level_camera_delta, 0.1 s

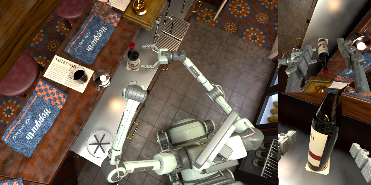R 8 1117 507, -98 19 7, 7 0 100, 116. L -36 877 221, -8 96 27, -98 -3 -19, 60. Camera 1273, -1 97 24, 100 1 0

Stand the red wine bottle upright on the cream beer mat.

R520497499500499500500 L500500500500500500500
